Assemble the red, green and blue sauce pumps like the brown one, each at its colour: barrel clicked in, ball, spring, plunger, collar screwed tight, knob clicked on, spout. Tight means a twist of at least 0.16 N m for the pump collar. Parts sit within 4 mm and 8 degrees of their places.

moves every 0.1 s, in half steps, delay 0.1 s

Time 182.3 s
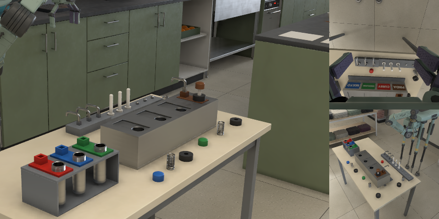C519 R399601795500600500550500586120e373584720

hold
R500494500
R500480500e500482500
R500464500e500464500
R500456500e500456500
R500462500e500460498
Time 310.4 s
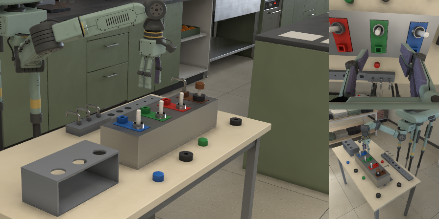C519 R491626701500600499448499414066e404592689

R534498604502498500500
R536498606502496500500
R534498604
R534498606500498500500
R534498604500498500500
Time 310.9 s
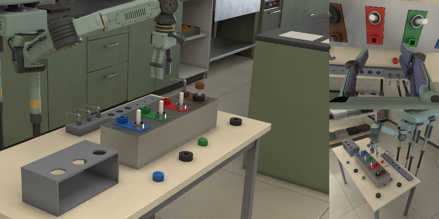C519 R500626729500600500450500413066e417589697

R534498602500496500500
R534498602
R534500606502498498500
R534508606502498498500
R534512602500496498500
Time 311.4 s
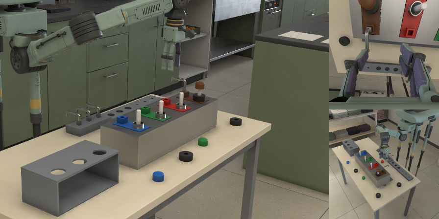C519 R509626758499600500452500412066e432588712

R534520602
R534526602500496500500
R532538598
R531548592502496498500
R529560585502496498500
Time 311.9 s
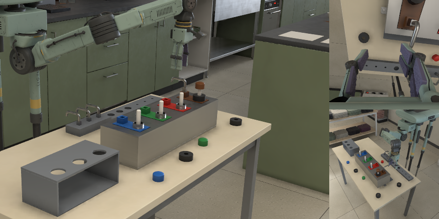C519 R518633785499600500455499411066e446591731

R524572577
R522586567500496498500
R517592551500496498500
R512600537500496500500
R507600524502496500500
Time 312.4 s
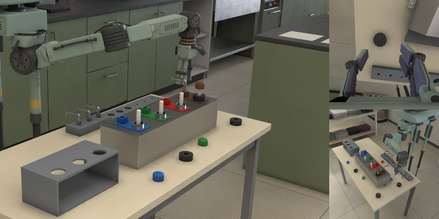C519 R524655803500600500458499409066e455601745

R505584512
R502558504
R500530500
hold
hold
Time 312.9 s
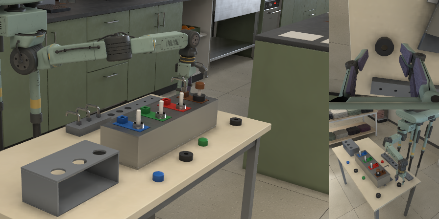C519 R524672805500600500460500409066e457610745

hold
R500522502
R500542502
R500550500
R500542498
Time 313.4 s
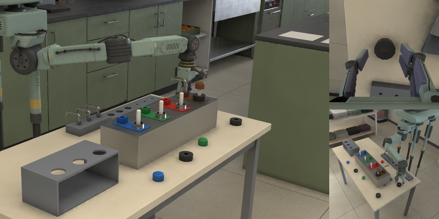C519 R524677806500600500460500409066e458613745

R500526500
hold
R500500500
R500500500500500500460
R500500500500502500460
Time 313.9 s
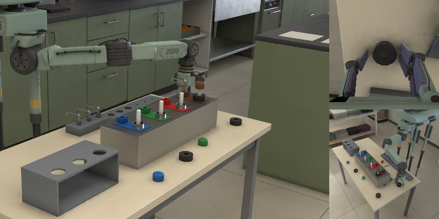C519 R524682806500600500460500409066e458615744

R500500500500500500460
R500500500500500500460
R500500500500500500460
R500500500500500500460
R500500500500500500490
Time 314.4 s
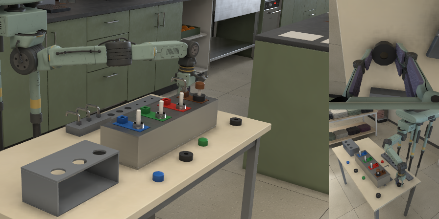C519 R524682806500600500459500409047e458615744

R500500500500500500490
R500500500500500500490
hold
hold
hold
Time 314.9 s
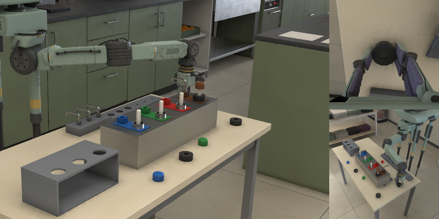C519 R524682806500600500459500409046e458615744

R500476500500496500500
R500450498500492500500
R500420496500484500500
R500404492500476500500
R499392486500470500500
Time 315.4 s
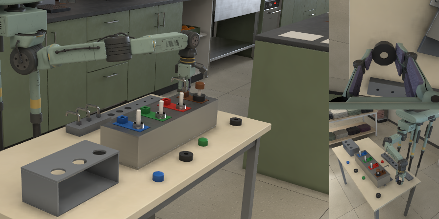C519 R524669805500600500468500405046e457611744

R499396478498468500500
R496398468498466500500
R496406460500466500500
R495416450500466500500
R495426442500464500500
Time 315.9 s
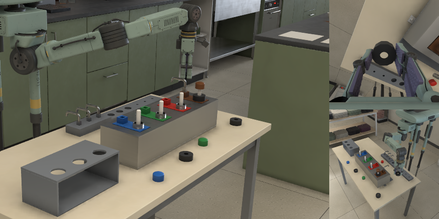C519 R524642797501600500498500400046e453599743

R494438430500462502500
R494452422500464502500
R493466412500464500500
R490478402498464500500
R490490398498464500500
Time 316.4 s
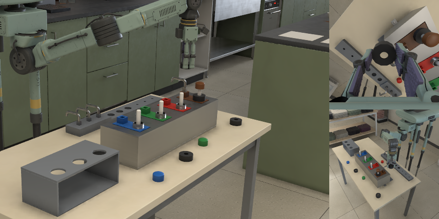C519 R522628776500600501532500405046e448593733

R490500394500466500500
R490506392500470500500
R490506392500472502500
R490506392500472502500
R490508392500470500500
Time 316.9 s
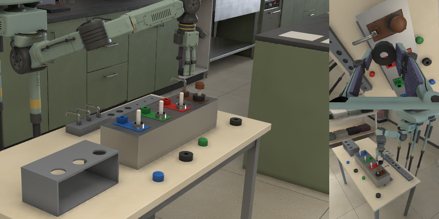C519 R519628747500600501558501419046e440594717

R490516396498472500500
R491524406498474500500
R494532434498476500500
R496532466500480500500
R499520490
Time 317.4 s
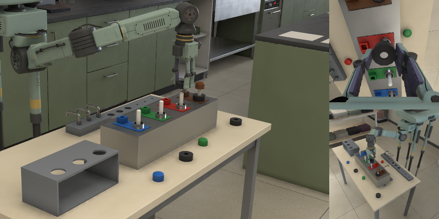C519 R517634724500600500576500435046e433598706

hold
R500500502
hold
R500504500
R500516500
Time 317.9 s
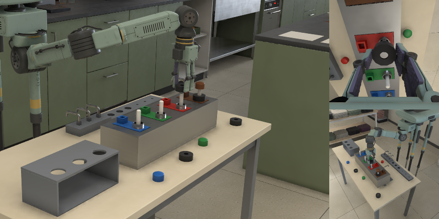C519 R517636724500600500578500437046e432599705

R500528500
R500534500500498500500e497524488
R500536500
R500536500
R500534500
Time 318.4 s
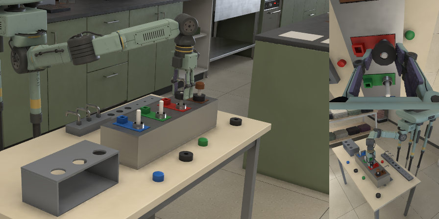C519 R517644724500600500578500438046e432603703

R500532500
R500530500
R500518500
hold
hold
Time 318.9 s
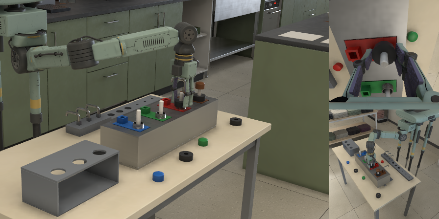C519 R517650724500600500578500438046e432607701

R500504500500542500500
R500504500500582500500
R500504500500598500500
R500504500500598500500
R500504500500600500500
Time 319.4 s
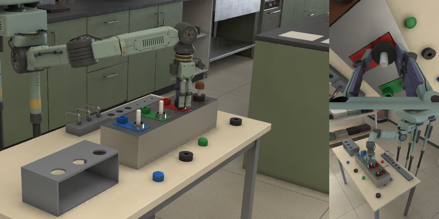C519 R517651724500600500532500405046e431606701

R500504500500600500500
R500504500500602500500
R500504500500598500500
R500504500500598500500
R500504500500602500500
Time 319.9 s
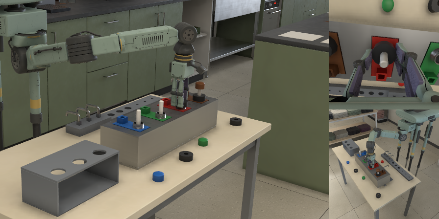C519 R517651724500600500444500417046e430603701

R500504500500600500500
R500504500500600500500
R500504498500600500500
R500504498500600500500
R500504498500600500500
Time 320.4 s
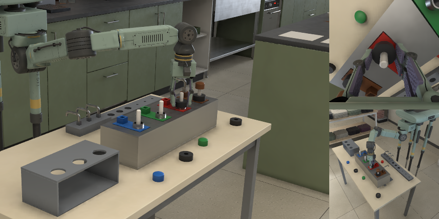C519 R517651724500600500400500494046e430599702

R500504500500600500500
R500504500500600500500e498492502
R498504498500594500500
R498504498500560500500
hold
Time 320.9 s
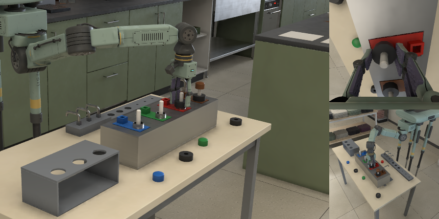C519 R517651724500600500431500572046e429596703

hold
hold
R498502500500498500511
R498500500500490500500
R500498500500454500500
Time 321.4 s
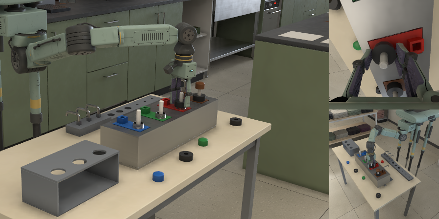C519 R517651724500600500433500574050e429596704

R500496498500418500500
R500500500500400500500
R500500500500398500500
R500500500500396500500
R500500500500394500500
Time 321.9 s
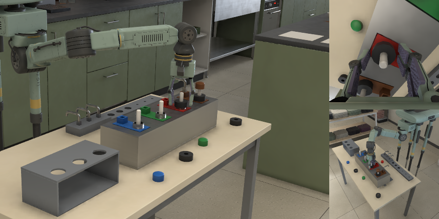C519 R517651724500600500400500504057e430599702

R500500500500396500500
R500500500500396500500
R500500500500396500500
R500500500500396500500
R500500500500394500500
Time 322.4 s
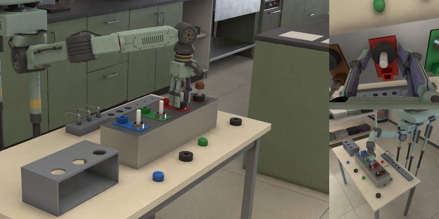C519 R517651724500600500440500420057e430602701

R500500500500394500500
R500500500500396500500
R500502500500398500500
R500500500500398500500
R500500500500396500500
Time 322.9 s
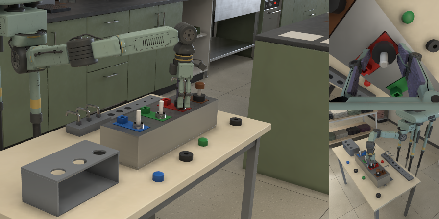C519 R517651724500600500533500406057e431605701

R500500500500396500500
R500500500500396500500
R500500502500396500500
R500500502500396500500
R500500500500394500500
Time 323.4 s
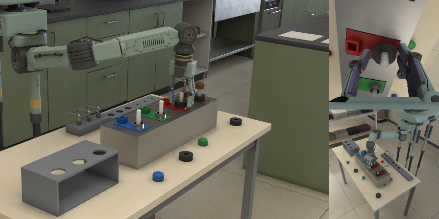C519 R517651724500600500597500474057e432607701

R500500498500398500500
R500500500500396500500
R500500500500394500500
R500500500500396500500
R500500500500396500500e500490502
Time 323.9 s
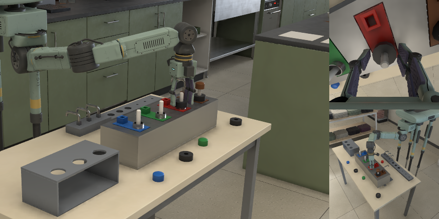C519 R517651724500600500576500565057e432609701

R500500500500398500500
R500500500500404500500
R500502500500438500500
hold
hold
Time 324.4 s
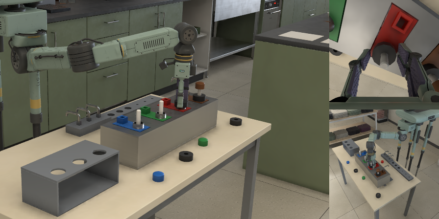C519 R517651724500600500511500599057e432609701

R500500500500500500500
hold
R500500500500500500481
R500500500500502500500
R500500500500512500500
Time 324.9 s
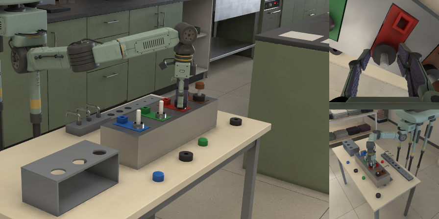C519 R517651724500600500511500599056e432609701

R500500500500548500500
R500500500500584500500
R500500500500600500500
R500500500500604500500
R500500500500606500500
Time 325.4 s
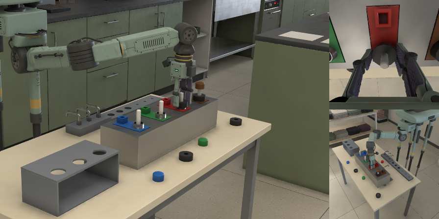C519 R517651724500600500567500575047e432608701

R500500500500604500500
R500500500500604500500
R500500498500606500500
R500500498500604500500
R500500498500602500500
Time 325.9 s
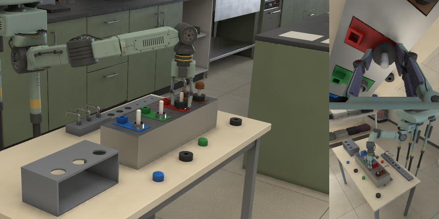C519 R517651724500600500599500487046e431605701

R500500498500604500500
R500500498500606500500
R498500498500604500500
R498500498500604500500
R498500498500602500500
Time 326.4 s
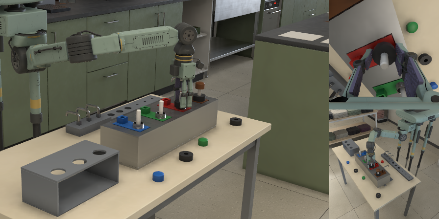C519 R517651724500600500545500410046e430602701

R498500498500604500500
R498500498500606502500
R498500498500604502500
R498500500500604500500
R498500500500604500500
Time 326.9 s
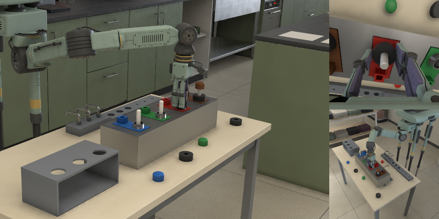C519 R517651724500600500451500413046e430599703

R498500500500604502500
R498500500500606500500
R498500500500604500500e498500498
R498500500500602500500
R498500502500602500500
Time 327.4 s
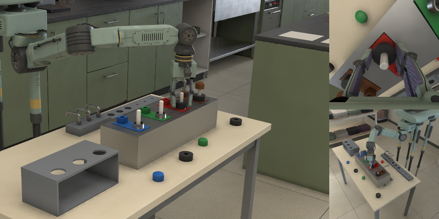C519 R517651724500600500400500491046e429596704

R498500502502604500500e500508496
R498500502502604500500
R498500502500596500500
R498500502500562500500
R500500502500522500500
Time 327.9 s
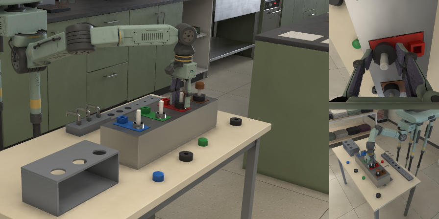C519 R517651724500600500432500573046e429595704

hold
hold
R500500502500496500511
R500498502500488500500
R500498502500454500500
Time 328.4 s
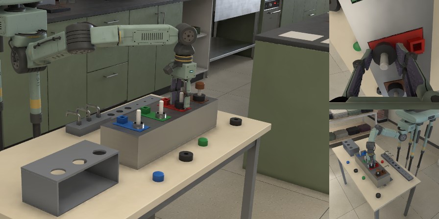C519 R517651724500600500434500575049e429595704

R500500500500416500500
R500502498500398500500
R500500498500394500500
R500500500500396500500
R500500500500398500500
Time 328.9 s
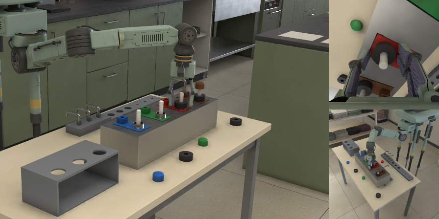C519 R517651724500600500400500504058e429598703

R500500500500396500500
R500500500500396500500
R500500500500398500500
R500500500500396500500
R500500500500396500500
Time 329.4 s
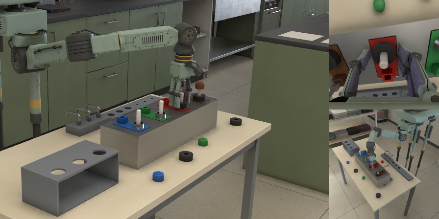C519 R517651724500600500440500420058e430602702

R500500500500396500500
R500502500500396500500
R500500500500394500500
R500500500500396500500
R500500500500398500500
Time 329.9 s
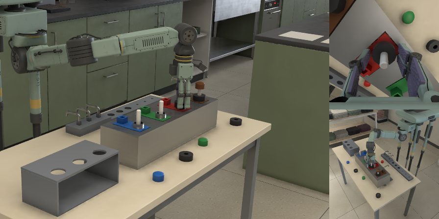C519 R517651724500600500533500406058e431605701

R500500500500396500500
R500500500500394500500
R500500500500396500500
R500500500500394500500
R500500500500396500500
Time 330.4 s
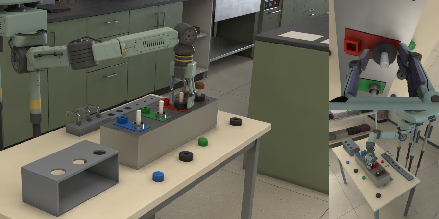C519 R517651724500600500596500474057e431607701

R500500500500396500500
R500500500500396500500
R500500500500396500500
R500500502500396500500
R500500502500396500500
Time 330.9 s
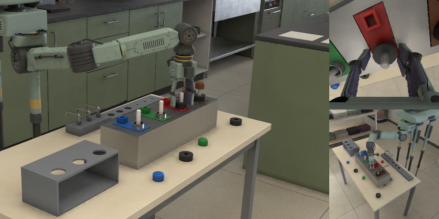C519 R517651724500600500576500565057e432609700

R500500500500398500500
R500500498500404500500
R500500500500438500500
R500502500500478500500
hold
